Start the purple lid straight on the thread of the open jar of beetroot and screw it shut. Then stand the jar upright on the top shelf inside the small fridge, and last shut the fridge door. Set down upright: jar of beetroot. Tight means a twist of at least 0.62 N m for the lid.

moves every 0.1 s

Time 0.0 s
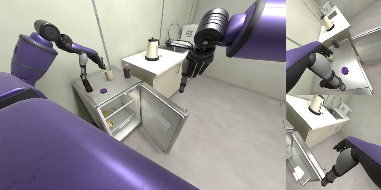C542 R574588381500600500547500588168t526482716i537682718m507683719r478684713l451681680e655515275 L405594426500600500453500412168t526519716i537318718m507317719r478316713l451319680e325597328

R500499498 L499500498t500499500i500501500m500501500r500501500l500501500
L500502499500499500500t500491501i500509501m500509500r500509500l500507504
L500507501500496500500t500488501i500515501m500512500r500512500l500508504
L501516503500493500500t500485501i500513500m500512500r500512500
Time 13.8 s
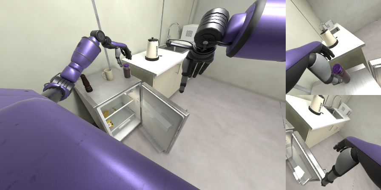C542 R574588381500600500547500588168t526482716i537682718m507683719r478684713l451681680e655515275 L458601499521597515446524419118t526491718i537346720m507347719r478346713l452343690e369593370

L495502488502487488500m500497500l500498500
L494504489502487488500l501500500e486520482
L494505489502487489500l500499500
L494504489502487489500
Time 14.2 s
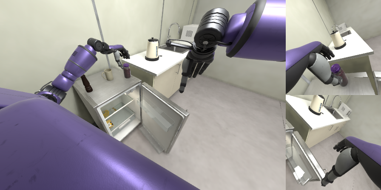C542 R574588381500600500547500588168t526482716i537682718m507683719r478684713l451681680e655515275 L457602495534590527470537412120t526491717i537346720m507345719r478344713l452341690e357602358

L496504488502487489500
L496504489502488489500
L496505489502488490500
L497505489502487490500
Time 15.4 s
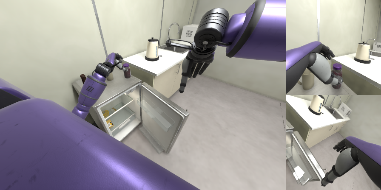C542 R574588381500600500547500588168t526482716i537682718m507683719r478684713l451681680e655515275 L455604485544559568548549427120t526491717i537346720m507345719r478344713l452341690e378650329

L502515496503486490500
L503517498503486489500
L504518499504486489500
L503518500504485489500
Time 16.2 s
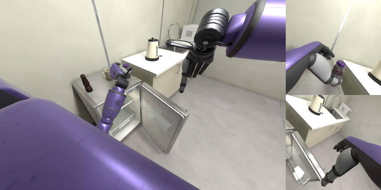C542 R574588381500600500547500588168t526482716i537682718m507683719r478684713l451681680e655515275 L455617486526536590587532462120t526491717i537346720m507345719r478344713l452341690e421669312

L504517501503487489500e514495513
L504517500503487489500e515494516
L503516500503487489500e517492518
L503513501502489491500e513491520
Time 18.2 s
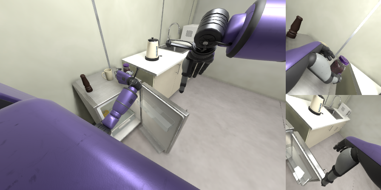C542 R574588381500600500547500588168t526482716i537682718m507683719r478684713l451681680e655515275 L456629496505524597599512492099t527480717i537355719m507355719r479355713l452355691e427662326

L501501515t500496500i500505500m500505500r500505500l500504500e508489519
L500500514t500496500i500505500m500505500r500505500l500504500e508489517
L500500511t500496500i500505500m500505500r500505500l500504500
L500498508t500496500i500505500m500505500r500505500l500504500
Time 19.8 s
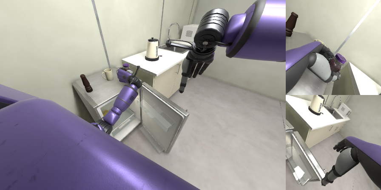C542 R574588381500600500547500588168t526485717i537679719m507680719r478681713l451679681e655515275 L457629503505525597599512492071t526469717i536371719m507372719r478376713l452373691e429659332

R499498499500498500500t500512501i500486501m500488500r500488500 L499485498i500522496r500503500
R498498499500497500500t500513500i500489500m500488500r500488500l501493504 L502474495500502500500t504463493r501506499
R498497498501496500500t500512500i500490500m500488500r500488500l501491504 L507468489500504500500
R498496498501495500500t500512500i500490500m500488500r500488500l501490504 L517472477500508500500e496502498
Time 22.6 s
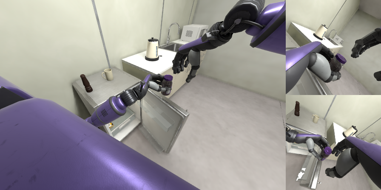C542 R568578386500600501462499592089t526524718i537640720m507640719r478641713l452645691e666525269 L553609401596525513510512401071t527470718i537372719m507373719r478378713l452374691e385657322

R498496499500495500500 L533494467500516500500
R498497499500496500500 L528494471500514500500
R498497499500497500500 L522494476500511500500e504484527
R498498499500498500500 L515495483500508500500r500503499
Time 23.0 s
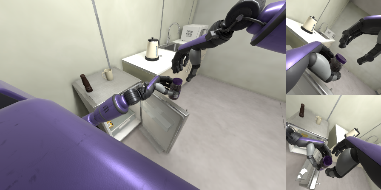C542 R567577386500600501456500590089t526524718i537640720m507640719r478641713l452645691e666526269 L565607388597525495492512401071t527470718i537372719m507373719r478378713l452374691e386653330

R499498499500498500500 L509496490500505500500
L503497495
L501497498
L500497499500501500500
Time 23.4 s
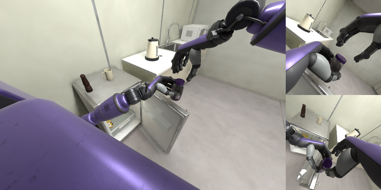C542 R567577386500600500455500589089t526524718i537640720m507640719r478641713l452645691e666527269 L567607386596525492489512401071t527470718i537372719m507373719r478378713l452374691e386651333

hold
hold
hold
hold
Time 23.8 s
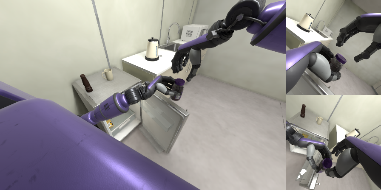C542 R567577386500600500455500589089t526524718i537640720m507640719r478641713l452645691e666527269 L567607386596525491488512401071t527470718i537372719m507373719r478378713l452374691e386650334

hold
hold
R498498498
R498497497
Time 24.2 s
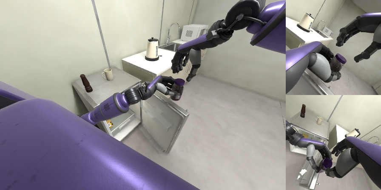C542 R567577386500600500455500589089t526524718i537640720m507640719r478641713l452645691e666527269 L567607386596525492488512401071t527470718i537372719m507373719r478378713l452374691e386651334

R498497497 L499497498
hold
hold
hold
R499504498t500505500i500495500m500495500r500495500l500497500
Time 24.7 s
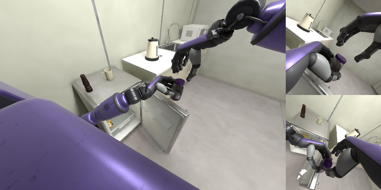C542 R567577386500600500455500589089t526524718i537640720m507640719r478641713l452645691e666527269 L567607386596525492488512401071t527470718i537372719m507373719r478378713l452374691e386651333

R499510498
R499517499t500505500i500495500m500495500r500495500l500497500 L499498499501500500500
R499520499t500504500i500495500m500495500r500495500l500497500
R499519498t500504500i500495500m500495500r500495500l500496500
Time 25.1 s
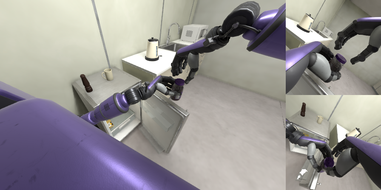C542 R567583386500600500455500589077t527530718i537633720m507633719r478634713l452640691e667530269 L566607387596525492488513402071t527470718i537372719m507373719r478378713l452374691e386651333

R499515498t500504500i500494500m500495500r500495500l500496500
R499510498t499504500i500494500m500495500r500495500l500496500
R499507498t499504500i500494500m500495500r500495500l500496500
R499504499t500504500i500494500m500495500r500495500l500496500
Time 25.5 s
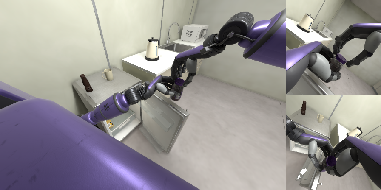C542 R567589386500600500455500589064t526535718i537625720m507626719r478628713l452635691e668533269 L566607387596525492488513401071t527470718i537372719m507373719r478378713l452374691e386651333

Rt500504500i500499500m500495500r500495500l500496500
Rt500499500m500495500r500495500l500496500
Rm500499500r500495500l500496500
Rt501514498i500491499m500497499r500495500l500490500
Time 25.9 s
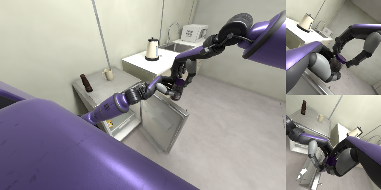C542 R567589386500600500455500589063t526534718i537625720m507622720r478621713l452630691e668533270 L567607387596525492488513402071t527470718i537372719m507373719r478378713l452374691e386651333

Rt502529494i500484497m500494498
Rt503539490i499479495m500491497
Rt503537491
Rt503537491i499477495m500489497r500498500l500498500
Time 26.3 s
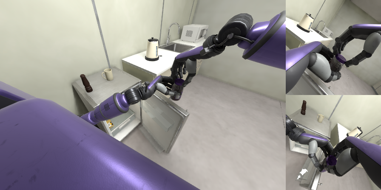C542 R567590386500600501455499589057t526539717i537624720m507622719r478618713l451621691e668533269 L566607387596525492488512401071t527469718i537372719m507373720r478378713l452374691e386651333

Rt503536491
R499499498500501500500
R499499499500506500500 L499497497501498500500
R499499499500512500500 L499497496501494500500
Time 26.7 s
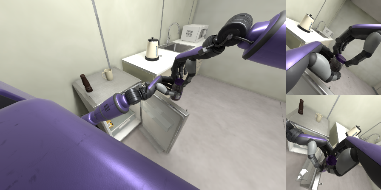C542 R567590386499600500461499592057t526539717i537623720m507622719r478616713l451620691e667533269 L566607387597525494490513401071t527469717i537372719m507373720r478378713l452374691e386651333

R499499498500519500500 L499497495501491500500
R499499499500525499500 L500497494500489500500
R499499500500529499500 L501497493500486500500
R498499500500532498500 L501497493501485499500e547527465
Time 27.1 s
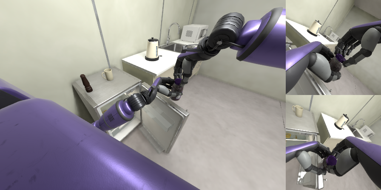C542 R567590386498600501500499600057t526539717i537623720m507622719r478616713l451620691e664526271 L566607386596526512509512401071t528469717i537371720m507373720r478378713l452374691e399662321

R498499500500533498500 L501497492501485499500e547524465
R498498500500533498500 L501497492501485499500t503462492r500504499e548520466
R499499500499533498500 L502498492500485500500e547516469
R500499501498533497500 L503498493500485500500e542508480
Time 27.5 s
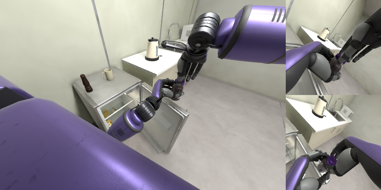C542 R567590387498600502550500587057t526539717i537623720m507622719r478616713l451620691e651519279 L566607386590526534532513406071t528469717i537371720m507373720r478379713l452374691e419672304

R500499501498533497500 L502497493500485499500e535502494
R499499501499533497500e452494526 L502498493500486499500e531499505
R499500500499533497500e448482520 L502498493500486500500e530496511
R501499500499533497500e446479518 L503497493500486500500e530493515
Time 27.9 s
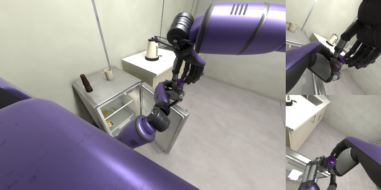C542 R567590387499600500586501551057t526539717i537623720m507622719r478616713l451620691e632512288 L566608386579525555554513417071t528469717i537371720m507373720r478379712l452374691e433673300

R501497500500533498500 L503496493500487500500e530491517
R501498500500533498500 L502496494500487500500e530490520
R501500500499531498500 L503498495500488500500e528489520
R501500500499527498500e459513517 L502498495500490500500t501462492r501503500e526491511
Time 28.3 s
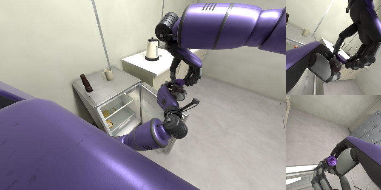C542 R568590387499600500600501504057t523539717i537623720m507622720r478616713l451620691e615511294 L567607385566525571571513430071t527469717i537371720m507373720r478379712l452374691e447669305

R500499499500520498500e465505511 L500497495500492500500e521495503
R500498498500514499500t508537491i498478494m501488496e472500507 L500496495500495500500
R500497499500508499500 L500496496500498500500
Rt512536491
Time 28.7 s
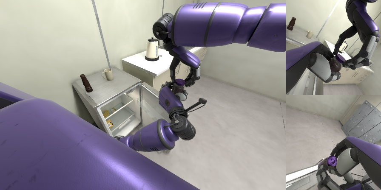C542 R568590387501600500599499485057t519540717i537622720m507624720r478616713l451620691e605509296 L567607385561526575575512435071t526469717i537371720m507373720r478378713l452374691e455668305

hold
Rt515536491
hold
R499499499500502500500 L498498497501497500500
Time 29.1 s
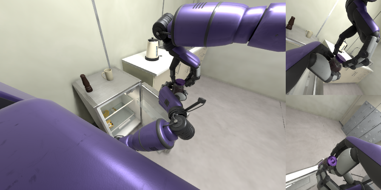C542 R568590387501600500599499486057t520539717i537623720m507623720r478616713l451620691e606509296 L567607385562526574574512434071t526469717i537371720m507373720r478378713l452374691e454668305

R499499499500504500500e489506504 L498498497501496500500
R500499499500505500500t515537491e485505505 L499498496501494500500e511495504
R500497499500506500500e484505505 L499497496502493500500e513493510
R500498499500506499500 L499498496501494500500t504464493r500505499e512492513
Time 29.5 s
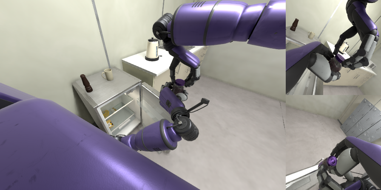C542 R568590387500600500598500482058t520539717i537622720m507624720r478616713l451620691e604507296 L567607385557525578578512439069t526468717i537372720m507373720r478377713l452374691e457666306

R500499500500506499500t517537491m500486495 L499498497501495500500e510492513
R500498500
hold
Rt518537491
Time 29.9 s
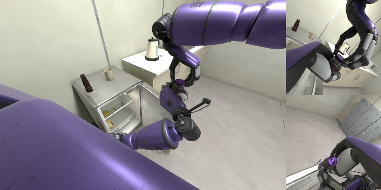C542 R568590387501600500598499480058t520539717i537622720m507624720r478616713l451620691e602507296 L567607385556525579579512440069t526468717i537372720m507373720r478377713l452374691e458665309

hold
Rt514528494i498484496m500489497
Rt505510499i499494499m500496499
R500498499t500499500i500501500m500501500r500501500l500501500
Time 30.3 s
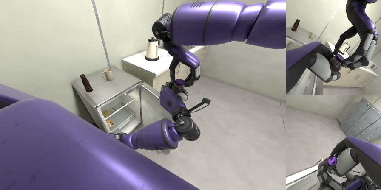C542 R568590387501600500598499480060t519537717i537622720m506624720r478616713l451620691e603507296 L567607385556525579579512440069t527468717i537372720m507373720r478377713l452374691e458665309

R500498499t501499500i500502500m500502500r500503500l500503500
R500497499t501498500i500504500m500503500r500504500l500504500e489508505
R499492498t500498500i500505500m500504500r500505500l500505500e488502503
R499484498t503491500i500512500m500511500r500517500l500518500e489498501 L498498499500499500500
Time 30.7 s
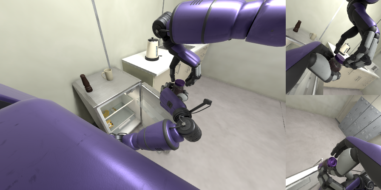C542 R569588387501600500597499477068t520534718i537627720m506629720r478622713l451626692e601506296 L567607385554525580580513442069t526468717i537373719m507373720r478378713l452374691e459665309

R500473500500500502500t506482500i500518500m500518500r500524500l501520500e491495499 L494499500500498500500
R502469503501499504500i500516500l501520499e495494498 L488501501500495500500
R511480512502498509500t502492500r500511500l500511499e510503499 L478504504500492500500
R518496519503497515500t501499500m501502499e525514502 L470506506500489500500
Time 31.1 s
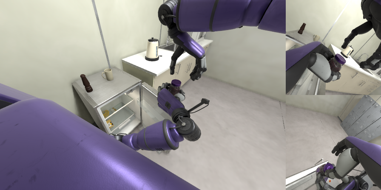C542 R571578392492600501598508479102t526517718i537645720m506645720r478645713l452649691e602500294 L559609387547525585585513449069t526469717i537373719m507374720r478378713l452374691e459665309

R524508524503497519500e535522502 L463510510500486500500e497504491
R524514525504497520500 L458512512500483499500
R522522523505497519500 L454512512501481499500
R519533521505497518500 L452512512501481500500
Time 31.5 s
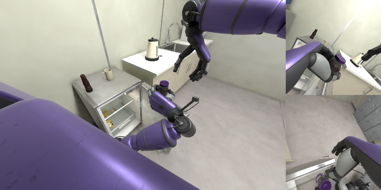C542 R579585403465593503592535485102t526518718i537646720m507646719r478646713l452650691e618508293 L540615393526524594595512471069t526469717i537373719m507374720r478378713l452374691e456668304

R517544518505497516500 L453513514500481500500e499500504
R515551516504498514500 L454514515500481499500e502501498
R512554513504498512500 L455516514500483499500e501502493
R512554511504499511500 L455519513499484500500e498503492
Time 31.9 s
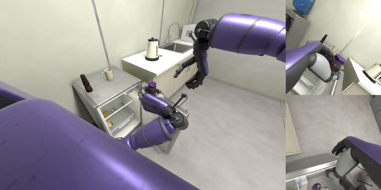C542 R584606410446584505583554491102t526518718i537646720m507646719r478646713l452650691e631523292 L519622400503523597599512495069t526469717i537373719m507374720r478378713l452374691e453669301

R511554510504499511500 L455522513500486500500e497504487
R512554511504499511500 L457526513500487500500e496505484
R511554511503499511500 L459530512500489500500e494505485
R510552510503500510500 L460532512500491500500e492505488
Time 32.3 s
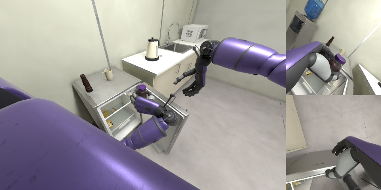C542 R588628416432573505573568495102t526518718i537646720m507646719r478646713l452650691e638541292 L500635406487523596599512511069t526468717i537373719m507373720r478378713l452374691e448672294

R509547509503500509500 L461534512500492499500e493505483
R507539507503500507500 L462535511499493499500e495504482
R505526503503500504500 L464537510499495500500e491503488
R502517500503501502500 L465538510499496500500t505463492m500512496e486503496
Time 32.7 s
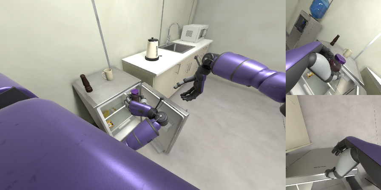C542 R590642420424565505565576498102t526518718i537646720m507646719r478646713l452650691e639555292 L484651412480523595598511518069t526468717i537373719m507374720r478378713l452374691e440675286

R500508499 L465540510499496500500e485502500
L466540510e486501501
L466539510498497500500e487501502
L467537510498497499500e489500504
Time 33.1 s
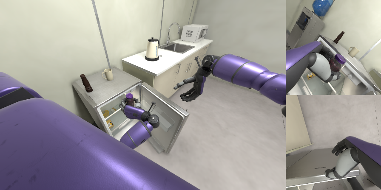C542 R590644420424565507565576498102t526518718i537646720m507646719r478646713l452650691e641556291 L470668417476522595597511522069t527468717i537373719m507374720r478378713l452374691e431676283

L471533509498497499500
L477527507
L483518504
L489510501498499499500
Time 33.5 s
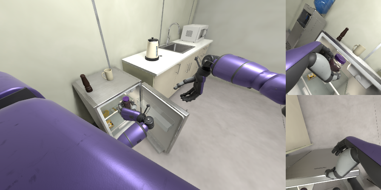C542 R590644420424565507565576498102t526518718i537646720m507646719r478646713l452650691e641556291 L461680420474522594596511524069t527468717i537373719m507374720r478378713l452374691e425677282

L494503500
L498499499498499500500
hold
hold
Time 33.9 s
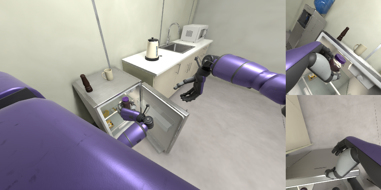C542 R590644420424565507565576498102t526518718i537646720m507646719r478646713l452650691e640556292 L460681420473523593596511525069t527469717i537373719m507374720r478378713l452374691e425677282

hold
hold
R500500498 L500499499e510501504
R500506498e480518511 L500505499t503463493e517507496
